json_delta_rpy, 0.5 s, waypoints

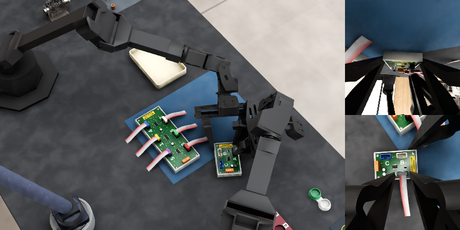R 436 -56 42, -36 19 -91, 46 89 0, 26. L 422 -24 19, -33 -62 -71, 89 -46 -1, 59. Camera -41 -591 1293, 26 47 -84, 85 -52 -3

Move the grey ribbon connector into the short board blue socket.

{"right": {"position": {"x": 0.0, "y": 0.1, "z": -4.0}, "rotation": {"roll": -0.1, "pitch": 0.0, "yaw": 0.0}}, "left": {"position": {"x": -0.3, "y": 0.7, "z": 0.0}, "rotation": {"roll": -0.1, "pitch": -0.1, "yaw": 0.2}, "grip": 0.75}}
